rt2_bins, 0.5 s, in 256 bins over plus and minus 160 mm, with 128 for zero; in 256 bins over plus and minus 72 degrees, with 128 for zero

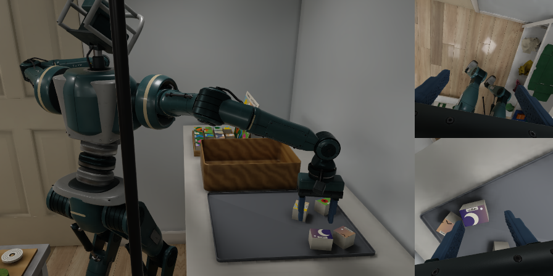R -64 -753 104, -1 -1 -100, -25 97 -1, 68. L 379 262 191, 0 0 -100, 42 -91 0, 110. Base. Camera -910 -770 630, 87 35 -35, 37 -93 1

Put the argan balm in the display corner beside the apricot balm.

0 128 128 128 128 128 128 98 128 128 128 128 128 128 0 126 111 132
